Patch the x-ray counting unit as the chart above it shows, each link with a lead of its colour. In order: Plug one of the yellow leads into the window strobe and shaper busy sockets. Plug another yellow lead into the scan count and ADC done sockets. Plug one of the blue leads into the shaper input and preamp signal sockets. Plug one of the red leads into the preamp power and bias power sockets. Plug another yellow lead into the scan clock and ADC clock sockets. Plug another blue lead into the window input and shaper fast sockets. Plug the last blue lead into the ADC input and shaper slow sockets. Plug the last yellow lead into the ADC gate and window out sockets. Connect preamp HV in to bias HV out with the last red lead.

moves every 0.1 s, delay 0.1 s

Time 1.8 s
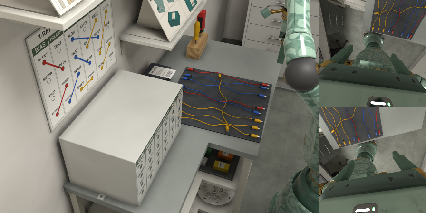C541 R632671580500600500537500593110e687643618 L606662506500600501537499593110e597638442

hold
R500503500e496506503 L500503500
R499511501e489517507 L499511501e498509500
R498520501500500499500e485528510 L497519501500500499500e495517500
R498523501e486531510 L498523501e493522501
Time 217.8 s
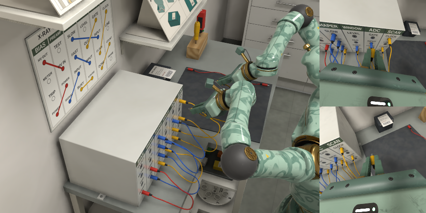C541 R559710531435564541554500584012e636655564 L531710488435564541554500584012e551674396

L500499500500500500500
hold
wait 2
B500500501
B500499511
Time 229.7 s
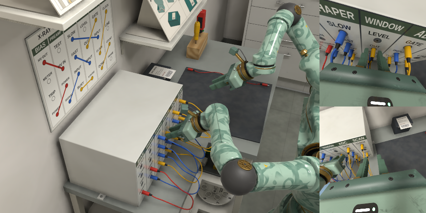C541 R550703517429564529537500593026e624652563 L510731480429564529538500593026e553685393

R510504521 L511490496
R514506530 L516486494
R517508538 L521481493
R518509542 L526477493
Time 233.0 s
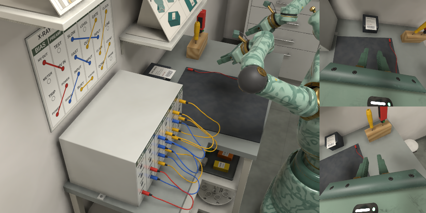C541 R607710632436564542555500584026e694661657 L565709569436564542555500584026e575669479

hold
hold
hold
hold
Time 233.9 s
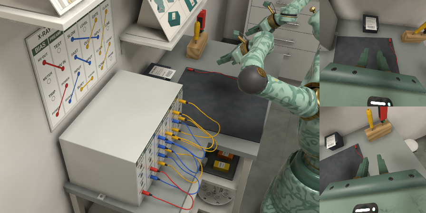C541 R607710632438565544558500582026e692660656 L565710570436564542555500584026e575670480

R508509497495522494500 L487515514
R512512497493528493500 L486518517
R514513498491531493500 L487518516
R516513499491532494500 L490513513
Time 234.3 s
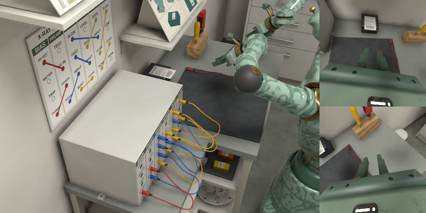C541 R611714631460573555581500558026e682655648 L560717576436564542555500584026e572673486

R516513499490533495500 L494508508500500500500
R516514498489533497500 L498503503
R516514498489533498500
R515513496491532499500
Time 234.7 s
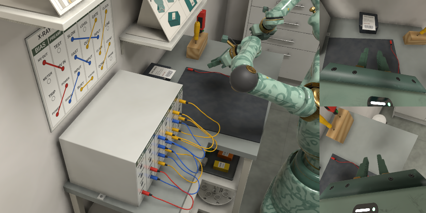C541 R616719631488582555598500520026e676656646 L557720579436564542555500584026e571675488

R514513494493533500500
R512513492496534501500
R511514490498534500500 L500500500
R510513487499534500500
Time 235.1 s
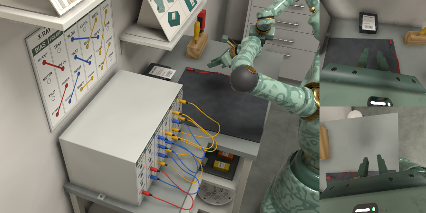C541 R622726628515588545594500467026e669661646 L557720579436564542555500584026e571675488

R508513485500534500500
R506513483501533499500
R505513481503532497500
R504512479505531492500
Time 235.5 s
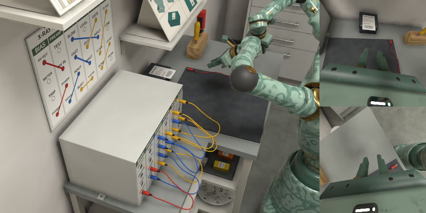C541 R625731622536587533568500426026e661667645 L557720579436564542555500584026e571675488

R502511479507530488500e472520487
R500511478507529485500e471520483
R500512478506528484500
R501516476503529485500
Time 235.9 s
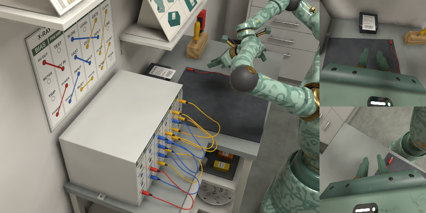C541 R626736614559578521535500406026e652673640 L557720579436564542555500584026e571675488

R501521476501529488500
R501526478500529492500
R502526481500526496500
R503521486499520499500
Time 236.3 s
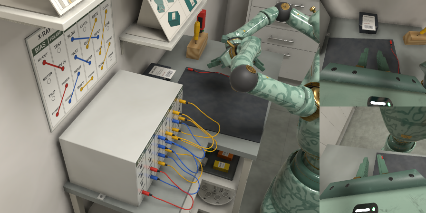C541 R626744605576565495493500400026e645687640 L557720579436564542555500584026e571675488

R503514492499513500500
R501507496
R500502498500502500500
hold
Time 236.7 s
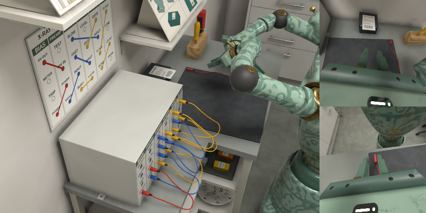C541 R627751601574564479473500404026e647698646 L557720579436564542555500584026e571675488

R501499500
hold
hold
hold
